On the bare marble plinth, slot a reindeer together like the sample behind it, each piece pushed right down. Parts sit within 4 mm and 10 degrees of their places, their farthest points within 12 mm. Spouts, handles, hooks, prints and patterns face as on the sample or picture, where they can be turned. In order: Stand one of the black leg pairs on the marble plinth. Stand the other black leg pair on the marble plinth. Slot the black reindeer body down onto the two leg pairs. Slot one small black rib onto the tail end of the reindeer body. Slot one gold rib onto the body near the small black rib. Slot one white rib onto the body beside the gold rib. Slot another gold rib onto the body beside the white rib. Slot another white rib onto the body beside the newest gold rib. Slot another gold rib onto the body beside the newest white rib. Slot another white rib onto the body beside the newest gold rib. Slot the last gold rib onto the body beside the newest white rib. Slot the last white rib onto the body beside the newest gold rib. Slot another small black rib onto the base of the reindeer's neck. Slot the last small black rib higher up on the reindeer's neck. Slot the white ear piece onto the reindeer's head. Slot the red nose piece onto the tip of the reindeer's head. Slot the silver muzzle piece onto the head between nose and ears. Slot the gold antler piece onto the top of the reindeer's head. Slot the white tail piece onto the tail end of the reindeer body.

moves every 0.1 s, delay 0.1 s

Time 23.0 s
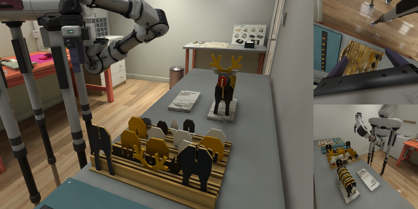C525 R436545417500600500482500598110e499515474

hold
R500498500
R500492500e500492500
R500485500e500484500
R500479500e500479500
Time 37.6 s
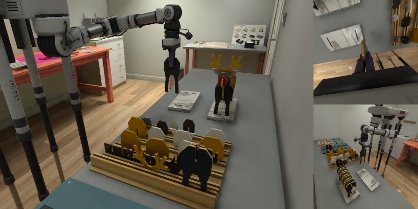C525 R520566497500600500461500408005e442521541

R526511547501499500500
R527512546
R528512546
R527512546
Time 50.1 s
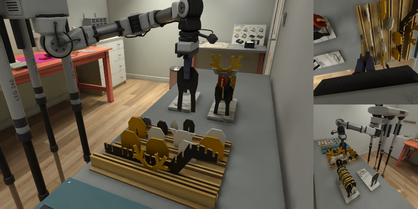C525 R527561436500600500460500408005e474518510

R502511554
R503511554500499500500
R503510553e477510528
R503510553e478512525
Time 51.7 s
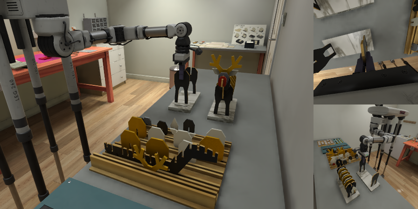C525 R530584500500600500463500407005e448532538

hold
R500501500
hold
hold
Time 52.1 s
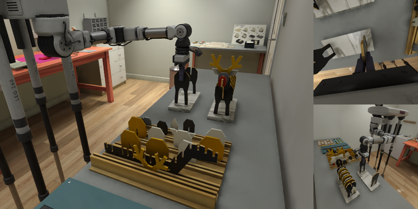C525 R530585500500600500463500407005e448532538

R500502499
R500504499500501501500
R500506500
R500506500
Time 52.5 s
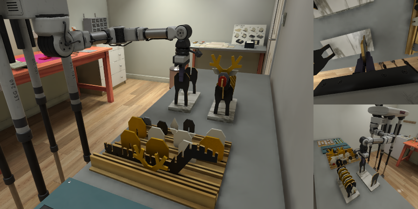C525 R530586500499600500462500408005e449533537

R500508500
R499509500
R499509500
R500508500
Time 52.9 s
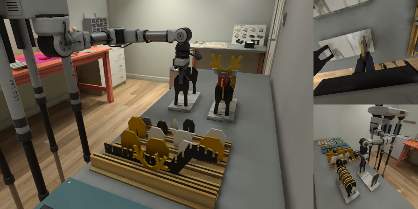C525 R530590500499600501462500408005e449534537

R500505500499500500500
hold
hold
hold
R501502499500500500510
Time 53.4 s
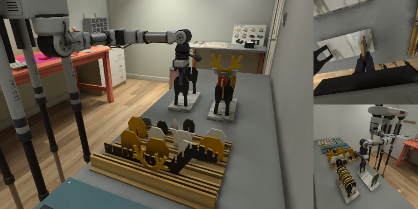C525 R530591500499600500462500408005e448535538

R501502499500500500508
hold
hold
hold
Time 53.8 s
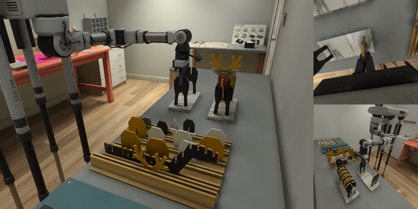C525 R530591500499600500462500408013e449535537

hold
R500496500
R500490500
R500479500
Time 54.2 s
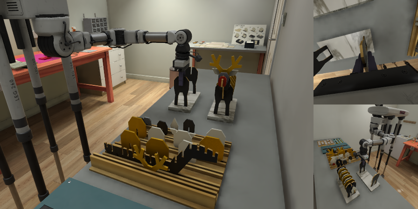C525 R530589500499600500462500408013e449534537

R500466500
R495466490
R488479472
R484494458500500500505e506500496
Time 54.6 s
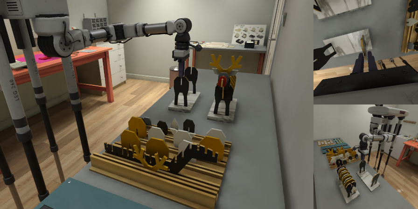C525 R527577495499600500462500407013e449528537

R482502452e509505494
R481506451500501501500
R481507452
R481508452
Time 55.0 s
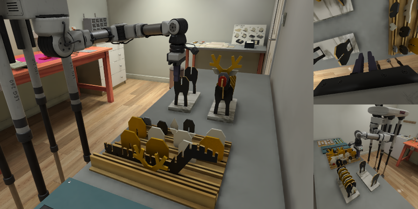C525 R520579473499600501461500408018e454529533

R480508452
R481507451499501500500
R481507451
R481507452e522505479
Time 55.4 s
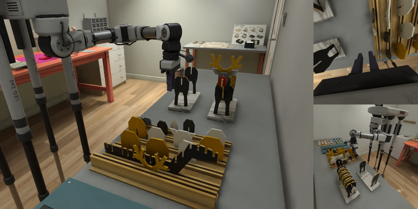C525 R511582452499600500460500408018e462530527

R481507452e522505477
R481507452500501500500e523504474
R481507452
R481506451
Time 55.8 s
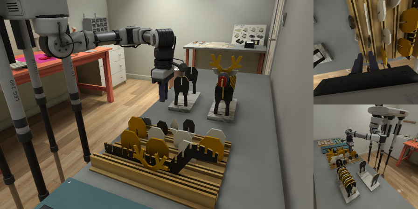C525 R503585431499600500460500409018e472532515

R481507451
R481507452500501500500
R481507452
R481508452
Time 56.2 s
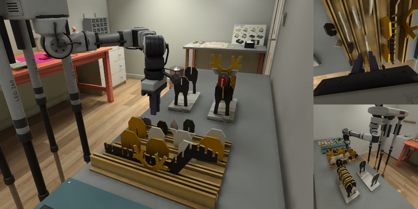C525 R495588410499600501459500409018e482532498

R481510452e515511459
R483515456499501500500
R485522462
R489526473
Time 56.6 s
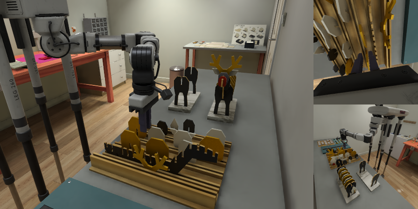C525 R488595390499600500458500409018e487536480

R494526484
R497522492
R499515497
R500508500
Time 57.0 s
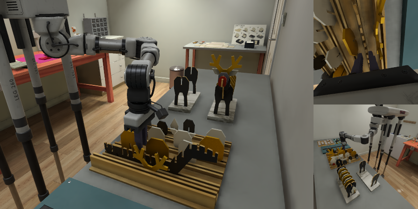C525 R486604386499600500458500409018e488541475

hold
hold
hold
hold
R500506500
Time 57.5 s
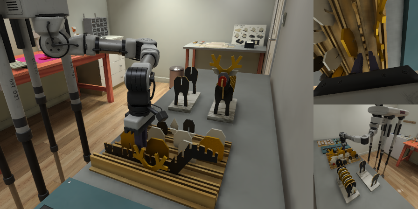C525 R486605386499600500458500409018e488541476

R499513499500501499500
R499519499
R499521500
R500518500
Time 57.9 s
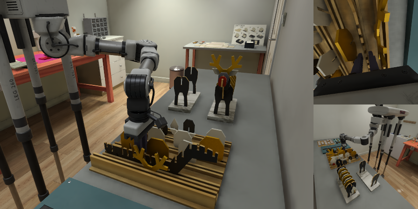C525 R485612386500600500457500410018e487545475

R500512500
hold
hold
R500500500500500500482
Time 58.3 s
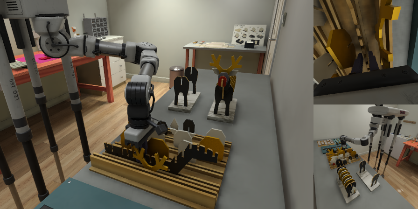C525 R485616386500600500457500410018e487546475

hold
hold
hold
hold
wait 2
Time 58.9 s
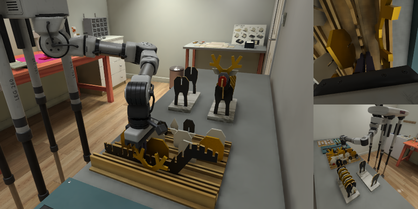C525 R485616386500600500457500410005e487546475

hold
R500489501
R500477501
R500465500500502500500
R500456500500504500500
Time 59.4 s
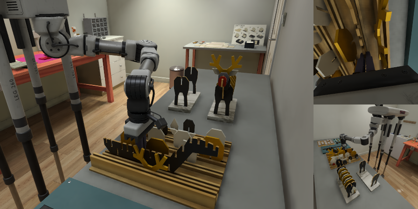C525 R485607386500600500456500410005e488541476

R502450504500505500500e501478506
R504448510500506500500
R508452520500508500500
R512459531500510500500
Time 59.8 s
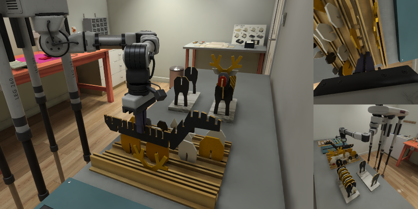C525 R487585391500600500448500415005e487531481

R515469540500513500500
R518478546501516500500
R520486549501516500500e484500542
R520491550500516500500
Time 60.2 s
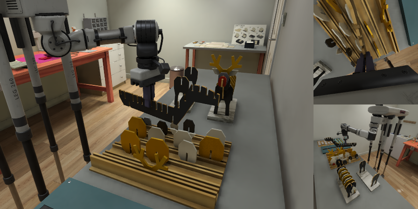C525 R495574410500600500430500429005e482527498

R520493551500517500500
R521493551500517500500e476491540
R520494551500516500500e474484537
R520493550500516500500
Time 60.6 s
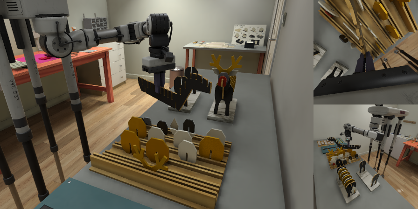C525 R503571432500600499414499448005e471525516

R521493550500517500500
R521493551500517500500
R520493551501516500500
R520493550501516500500e477486520
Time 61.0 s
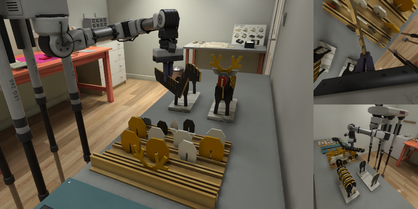C525 R512568455499600499404499471005e461525527

R520493551500517499500e477484518
R520493551500517499500
R520493551500517500500
R520493550500516500500
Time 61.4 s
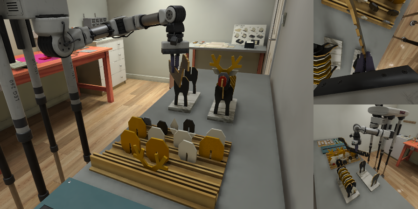C525 R521565477500600499400500496005e452521534

R520493550500516500500
R520493550500517500500
R520493550500517499500
R520494549501516499500
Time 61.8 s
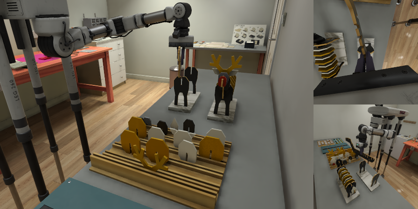C525 R529562499499600498402500521005e449521536

R517496543501514500500
R514499534500511500500
R510504523500507500500
R506508513501503500500
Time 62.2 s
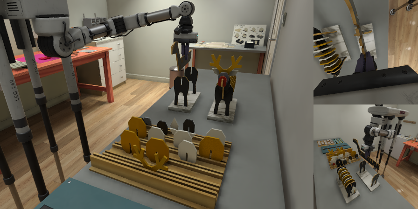C525 R535562515499600498407500537005e450520536

R502507506
R500505501
R500504500
R500505500
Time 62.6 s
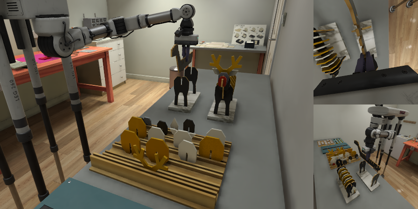C525 R536565516499600500407499538005e450522536

R500504500
R500503500
hold
hold
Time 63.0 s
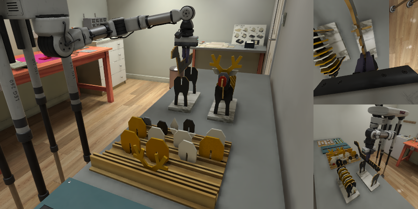C525 R536566516499600499407499538005e450522536

hold
R502501505498501498500
R505503510497501497500
R506504513496500497500
R507504513496500497500
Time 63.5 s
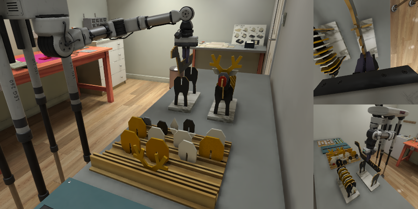C525 R537567519502600496408503538005e449524537

R506504513496500497500
R505504512497500497500
R503504508
R501504503
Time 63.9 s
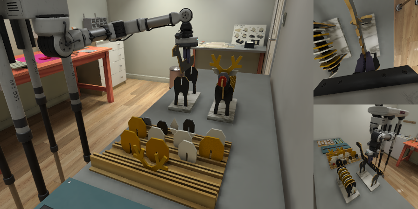C525 R540569524506599491408509538005e448526538

R500505500
R500505499
R500505499
R500505500
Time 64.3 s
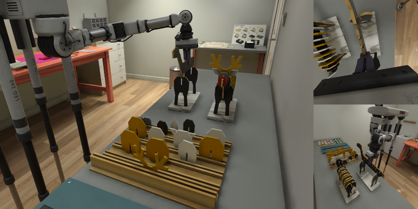C525 R540571524506599492408509538005e448527538

R500503500
hold
R499501498
R499501497
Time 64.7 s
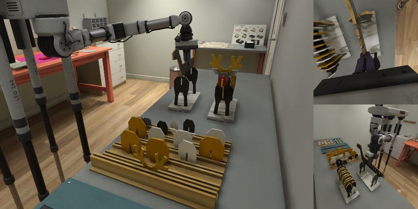C525 R540572524507599492408509538005e447528538

R499501497
R499501497
R499501498500500500500
R499502499501500500500
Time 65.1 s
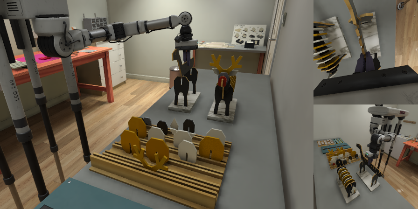C525 R539572523507599492408509538005e447528538

R500503499502500499500
R500504499502500499500
R500505499501500500500
R500506500
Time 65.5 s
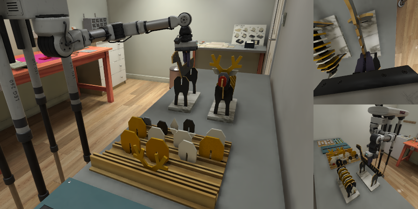C525 R539574523508600495408509538005e447528539

R500507501
R500508501
R500510501
R500512500501500501500
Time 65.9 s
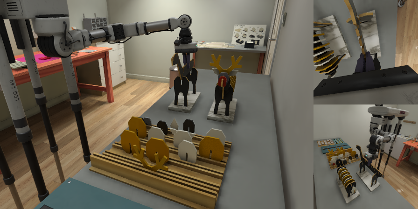C525 R539576523508600495408509538005e446530539

R500513500501500502500
R500512501501500502500
R500512501501500502500
R500512500501500503500
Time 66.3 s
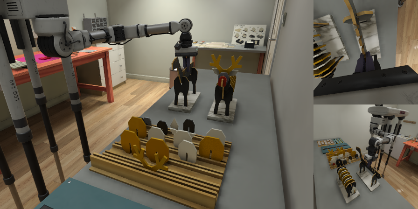C525 R539581523506600497408506539005e448531538

R501511500501500503500
R500511501501500503500
R500511501
R500511501
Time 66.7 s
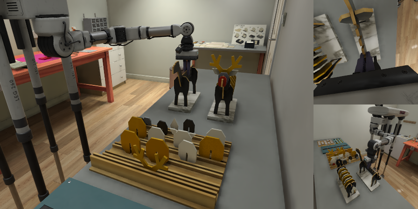C525 R539585523501600498408502539005e449532537

R500512501501499501500
R500512501
R500511501
R500508501500500500500
